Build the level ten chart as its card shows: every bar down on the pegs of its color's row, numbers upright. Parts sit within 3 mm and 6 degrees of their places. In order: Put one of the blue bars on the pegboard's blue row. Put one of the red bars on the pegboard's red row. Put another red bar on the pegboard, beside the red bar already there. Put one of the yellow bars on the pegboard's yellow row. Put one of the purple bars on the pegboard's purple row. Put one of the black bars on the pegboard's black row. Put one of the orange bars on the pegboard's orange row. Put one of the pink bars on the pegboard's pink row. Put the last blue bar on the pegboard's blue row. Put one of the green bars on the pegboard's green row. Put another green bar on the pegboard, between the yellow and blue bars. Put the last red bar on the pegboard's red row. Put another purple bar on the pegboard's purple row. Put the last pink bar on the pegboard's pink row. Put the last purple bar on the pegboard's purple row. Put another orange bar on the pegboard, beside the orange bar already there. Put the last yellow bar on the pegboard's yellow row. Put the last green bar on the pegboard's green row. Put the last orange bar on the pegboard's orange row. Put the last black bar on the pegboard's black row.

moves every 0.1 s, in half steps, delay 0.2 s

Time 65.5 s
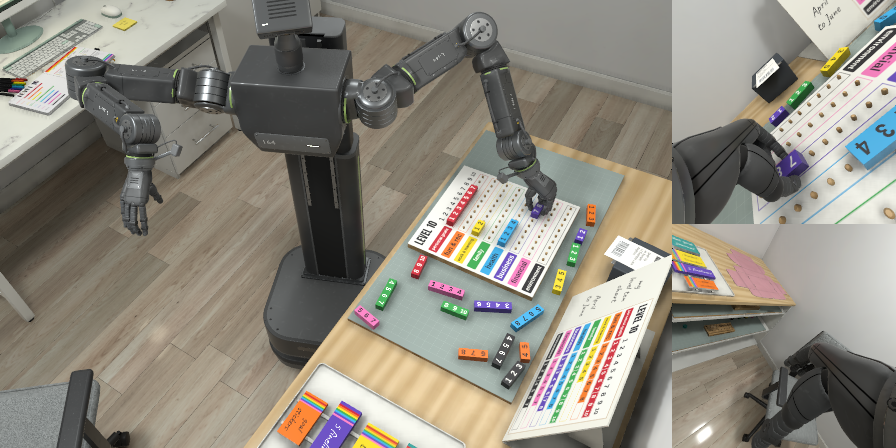C548 R379756489500600500479500402080t513490603i518589604m503590605r489590602l476588586e334716570 L616812529500600500416500555012t513479604i513445605m506464560r492469554l482467548e574717592

hold
Lr500499500
Lm499500501r500499500l500500501
L499496502
L499494502r500499501
L499490502
L499482502r500499501
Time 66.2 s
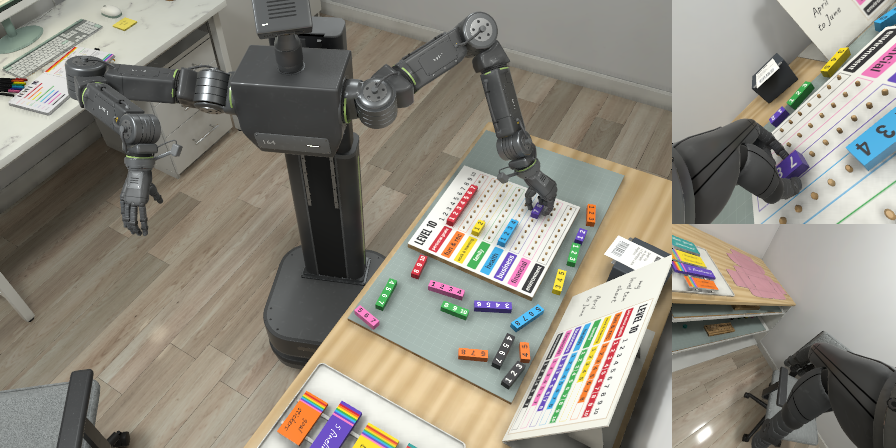C548 R379756489500600500479500402080t513490603i518589604m503590605r489590602l476588586e334716570 L616811529500600500416500555015t513480604i513441605m505464562r492468554l482467550e574717592

L498470499
L497462495
L495460488r500499501
L487468460500502500500
L475482421500504500500
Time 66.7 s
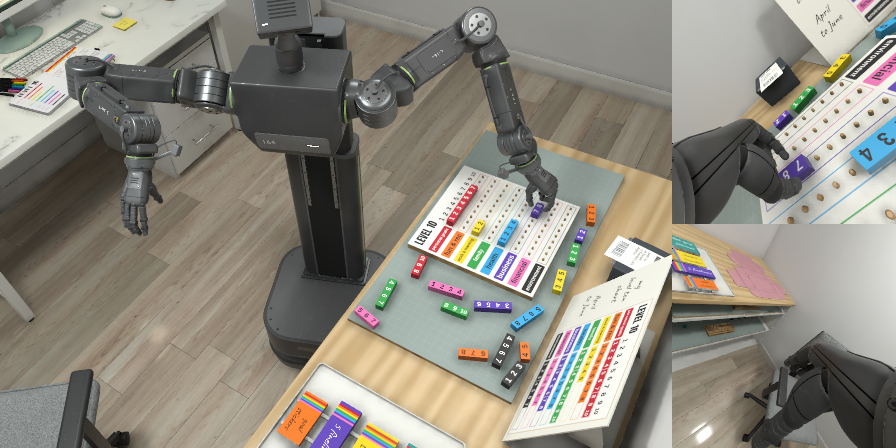C548 R379756489500600500479500402080t513490603i518589604m503590605r489590602l476588586e334716570 L615806528500600500416500555015t513480604i513441605m505464562r492467555l482467550e573711591

L463494383499506502500
L456500359500508500500
L454500349500508500500
L451500347500508500500
L450498348500508500500
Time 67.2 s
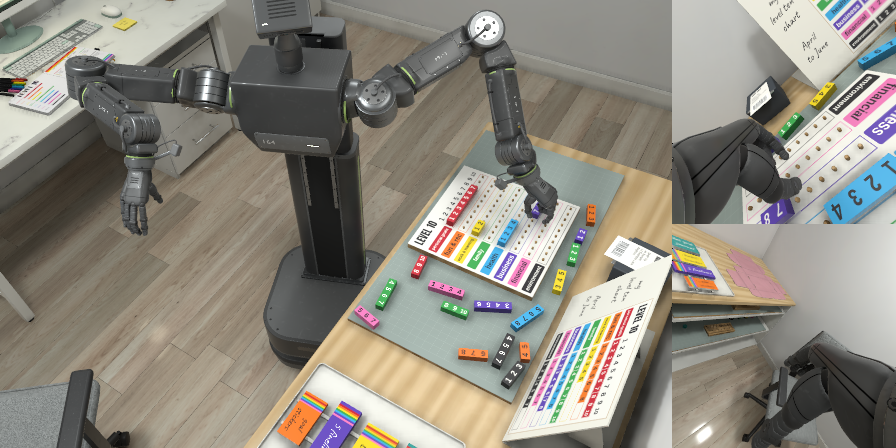C548 R379756489500600500479500402080t513490603i518589604m503590605r489590602l476588586e334716570 L608803504500600500419500558015t513480604i513441605m505464562r492466556l482467550e581714578

L450498348498508499500
L450498348498506499500
L450498348497506500500
L450498348497508500500
L450498348497508500500
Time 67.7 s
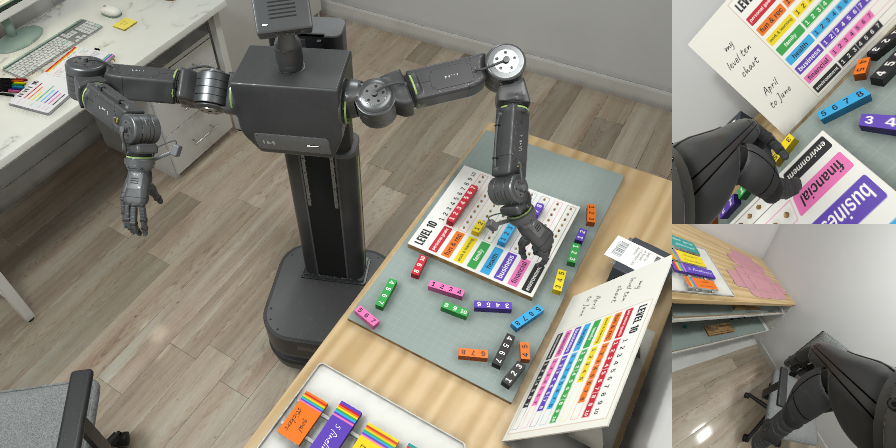C548 R379756489500600500479500402080t513490603i518589604m503590605r489590602l476588586e334716570 L598803474500600501422499562015t513480604i513441605m505464562r492466556l482467550e588724552

L451498350498508499500
L451498350498508499500
L451498350498508499500
L451498350498508499500e444548367
L455500363e437536376
